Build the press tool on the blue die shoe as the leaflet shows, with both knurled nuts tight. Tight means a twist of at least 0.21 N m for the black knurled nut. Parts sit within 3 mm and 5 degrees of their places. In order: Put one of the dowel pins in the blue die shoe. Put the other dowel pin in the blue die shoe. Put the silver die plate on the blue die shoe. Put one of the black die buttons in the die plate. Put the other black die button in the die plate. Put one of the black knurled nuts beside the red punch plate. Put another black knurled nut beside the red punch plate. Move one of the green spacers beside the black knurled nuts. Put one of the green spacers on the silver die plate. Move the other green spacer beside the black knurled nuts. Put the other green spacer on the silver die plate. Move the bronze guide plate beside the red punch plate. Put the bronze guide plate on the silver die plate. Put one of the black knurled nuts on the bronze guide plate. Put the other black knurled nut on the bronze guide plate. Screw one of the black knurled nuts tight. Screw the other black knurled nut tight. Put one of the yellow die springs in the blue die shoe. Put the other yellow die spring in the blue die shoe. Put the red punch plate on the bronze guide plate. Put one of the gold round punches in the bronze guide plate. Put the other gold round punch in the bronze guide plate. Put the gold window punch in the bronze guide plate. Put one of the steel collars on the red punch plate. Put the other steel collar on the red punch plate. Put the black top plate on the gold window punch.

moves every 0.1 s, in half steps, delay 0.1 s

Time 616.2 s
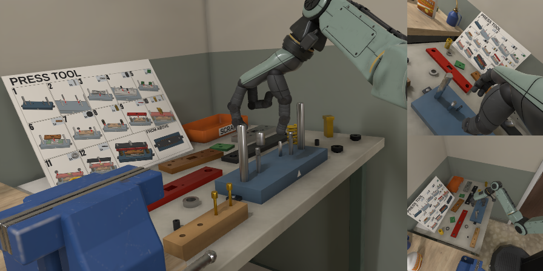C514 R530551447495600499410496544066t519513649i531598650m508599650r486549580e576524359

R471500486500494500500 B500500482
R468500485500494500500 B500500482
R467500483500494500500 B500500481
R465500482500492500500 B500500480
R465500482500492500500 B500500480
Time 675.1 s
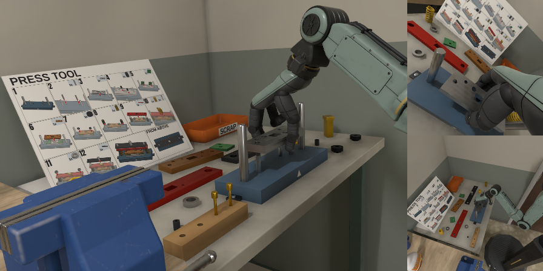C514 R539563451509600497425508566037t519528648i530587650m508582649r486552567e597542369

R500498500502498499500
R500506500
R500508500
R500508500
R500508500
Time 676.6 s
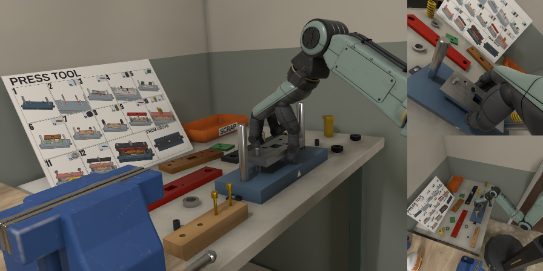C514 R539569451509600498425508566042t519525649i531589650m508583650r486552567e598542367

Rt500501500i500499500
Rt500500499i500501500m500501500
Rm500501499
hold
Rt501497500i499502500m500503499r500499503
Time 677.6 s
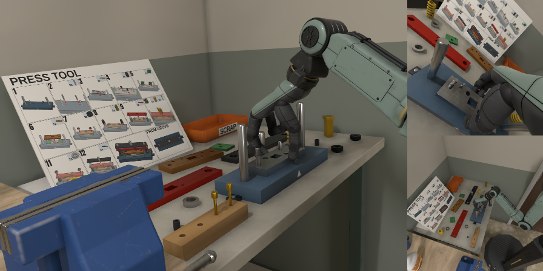C514 R539568452509600498425508565058t520519648i530597649m508597649r487550575e598542367

Rm500505500
Ri500501500
Ri500497500m501500501r500500501
R500496500m501499501
R500476500m500498501
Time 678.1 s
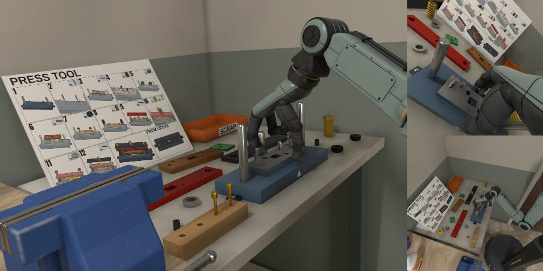C514 R539568451509600498425508565070t520512648i530602649m508602649r487549579e598542367

R500450500
R500432500
R505426507500500500500t500502501i500497501m500498500
R524438533501504502500t500506501i500494501m500495500
R547460563501506502500t500509500i500491500m500492500
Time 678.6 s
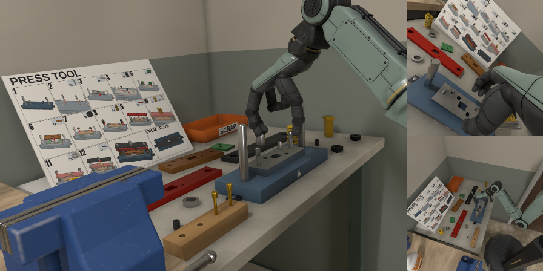C514 R540553453508600499425507566067t520513649i530599650m508599650r487549580e594542373

R562478583501508502500t500511500i500490500m500490500
R565490590502510504500t500510500i500489500m500489500
R565496590502510504500t500510500i500489500m500489500
R564496588502510504500t500510500i500489500m500489500
R564494588502510504500t500510500i500494500m500493500
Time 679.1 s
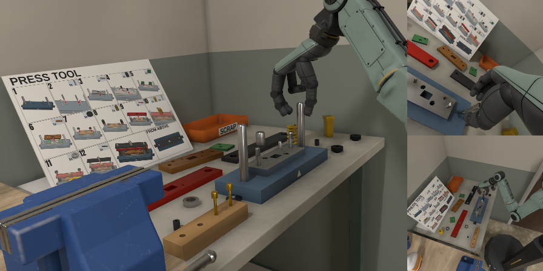C514 R556548476504600499430504572035t520528649i530583650m508583650r487549580e592541388

R566496587503510503500t500503500i500494500m500495500
R564508586503510503500t500504500m500496500
R559526580503510503500t500502499m500498499
R543550558503506501500t500510497i500495498m500496498r500500498
R525568535503504501500t499502500i500499500m500499500r500499500
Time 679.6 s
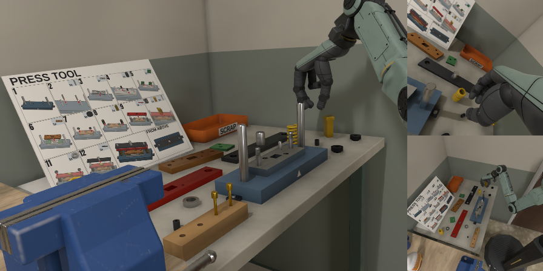C514 R573551499500600500437500578019t520537648i530575650m508575649r487549580e596537403

R511564515t500504500i500498500m500498500r500500499
R502546504t501507498i499496499m500496499r500501497
R497526499t500499500i500501500m500500501r500500501
R499512498t500495501m500502501
R499504498
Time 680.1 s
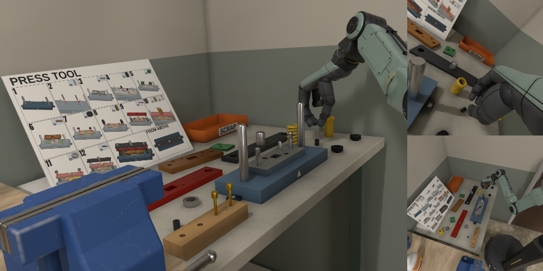C514 R575564502500600501438500578011t520542647i530572649m508572649r487548578e597537401

hold
hold
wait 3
R498500501
hold
R500500500
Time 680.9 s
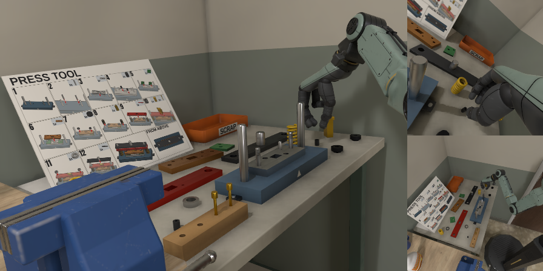C514 R575564502500600501438499578017t520538649i530574650m508574650r487548580e597537401

hold
R500504500
R502520499
R504538498497500499500
R502544499
R500538500500502500500
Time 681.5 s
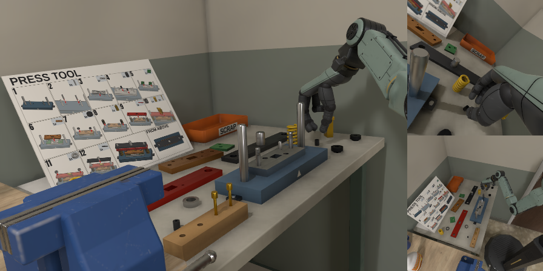C514 R576569502500600500438500578018t520538649i530574650m508574650r487548580e597538400

R500528500
R500520500
hold
hold
R500500500
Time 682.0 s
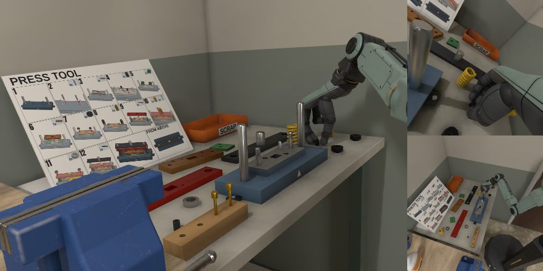C514 R576576502500600500439500579018t520538649i530574650m508574650r487548580e597538398

Rt500503500i500497500m500496500
Rt500505500i500496500m500495500
Ri500495500m500495500
Rt500504500i500495500m500495500
Rt500504500i500495500m500495500
